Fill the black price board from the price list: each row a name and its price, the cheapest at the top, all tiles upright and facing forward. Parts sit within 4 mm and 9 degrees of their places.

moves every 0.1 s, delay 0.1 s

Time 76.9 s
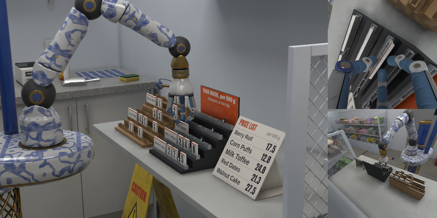C514 R516610670502600500590498544022t500481646i516509646m484509647e443511660

R494477528
R492478540501499500500
R490480547
R489482551501500499500
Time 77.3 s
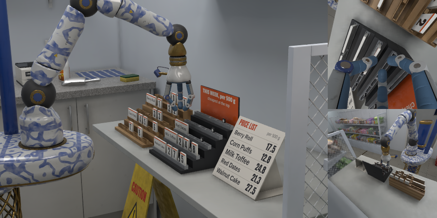C514 R514601680503600500590497544022t500481646i516509646m484510647e439509663

R489484552501500499500
R489487550
R490491545501500500500
R492499536
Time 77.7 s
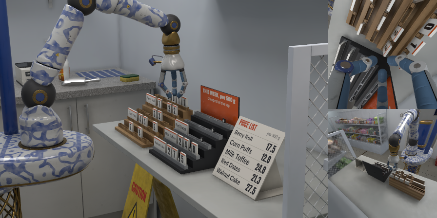C514 R510594702504600501590496544022t500481646i516509646m484510647e436508669

R495505525501500500500
R498509514
R499510505
hold
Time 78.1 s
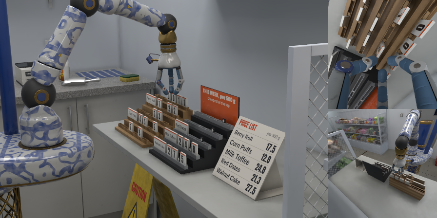C514 R507595713504600502590496544022t500481646i516509646m484510647e437510673

R500502499
hold
R500500500
R500501500
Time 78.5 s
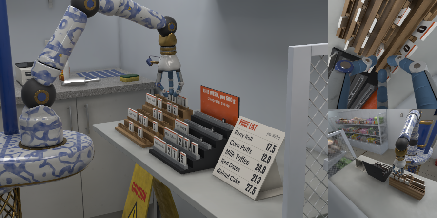C514 R507597713504600502590496544022t500481646i516509646m484510647e438510673

R499505500
R499510500501500499500
R499516500
R500519500t500502500i498499500m502499500
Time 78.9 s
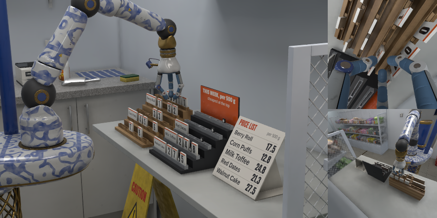C514 R507600713505600503590495544022t500481646i516509646m484510647e438510673

R500518500t500504500i496498500m504497500
R500514500
R500508500t500504500i496497500m504497500
R500504500t500504500i496497500m505498500
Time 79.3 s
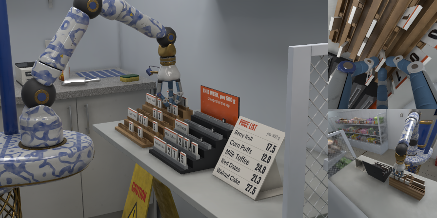C514 R507607713504600503590495544014t500485646i513508646m487507647e440511674

Rt500504500i496497500m505498500
Rt500499500i496497500m505497500
R500500500i495497500m500499500
Ri495496499m499500499
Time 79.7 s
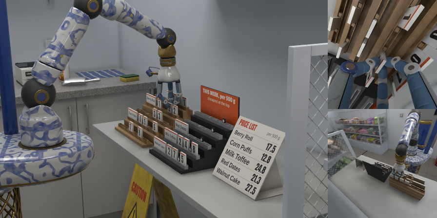C514 R507607713505600503590495544008t500486647i509506647m491506647e440511674

Rt500501500i498498499m503498499
Rt500513494i485491490m517490490
R500495500t500524486i474484477m529483477
R500490500t500530479i466480465m534480466
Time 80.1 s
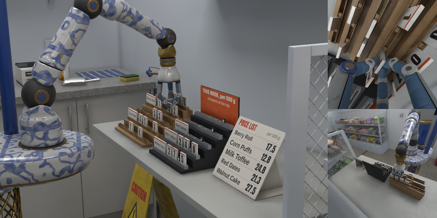C514 R507607713505600503590495544002t500487646i506504646m494504646e440511674

R500482499t500529480
R500475498i467481467
R502471491t500528481
R505471482
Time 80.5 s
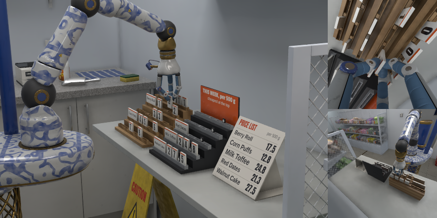C514 R507599713505600503590494544000t500488645i505503646m495504645e438510673

R510477467499500501500
R513484455
R515493448
R515499446
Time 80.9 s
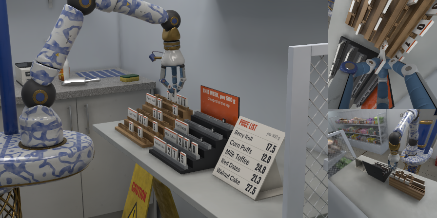C514 R511590698504600502590495544000t500488645i505503646m495504645e436508668

R515502446
R515505445499500501500
R515508446
R516512448
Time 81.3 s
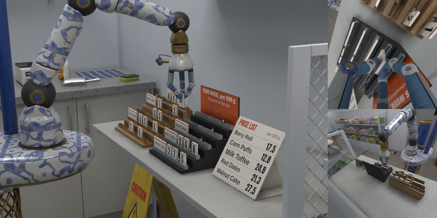C514 R518592675503600502590496544000t500488645i505503646m495504645e438508661

R515517451
R512523456
R508527469499500500500
R505528483
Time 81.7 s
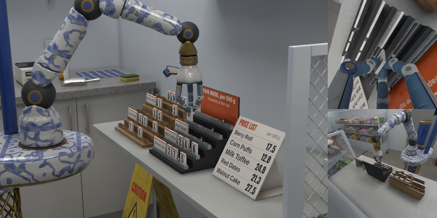C514 R523600656503600502590497544000t500488645i505503646m495504645e444511655

R502523493
R501515498
R499507500
hold
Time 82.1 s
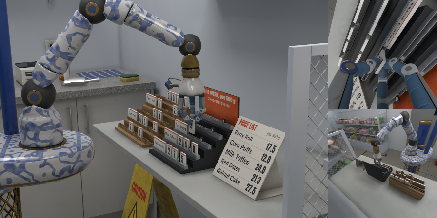C514 R524608653502600502590497544000t500488645i505503646m495504645e448514653

hold
hold
R501502501500501500500
R501504501500502500500
R501506501
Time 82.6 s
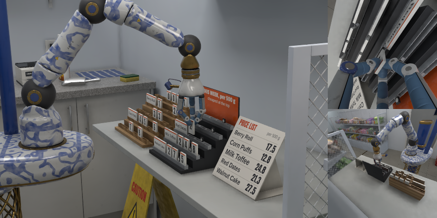C514 R524609653503600501590497544000t500488645i505503646m495504645e448514654

R501507500t500522487i474484477m526484477
R500508500t500508496i490494494m510494494
R500508500t500499500i501500500m499500500
R500507500t500499500i501501500m499500500
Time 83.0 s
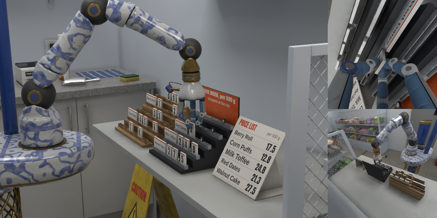C514 R525612653503600501590497543001t500487646i506504646m495504645e449515654

R500505500t500499499i501501499m499501499
Rt500499499i501501499m499501499
Rt500495500i505503500m494503500
Rt500493501i508504501m492504501
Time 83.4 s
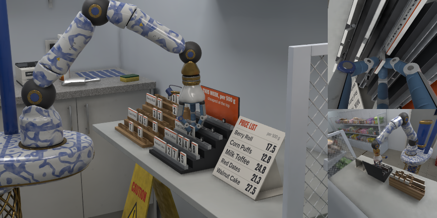C514 R525614653503600501590497543007t500484646i508505646m493505645e450515654

Rt500495501m492503501
Rt500499501m495502501
Rt500502500i502501500
R500495500t500503500
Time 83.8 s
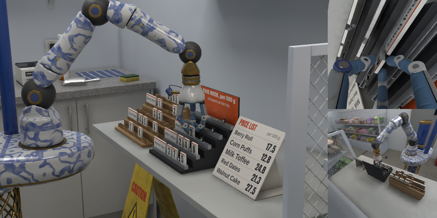C514 R525614653503600501590497543022t500478647i515509647m485509646e450515654

R500490500t500502500
R499484501i501500500
R498481505
R494480517
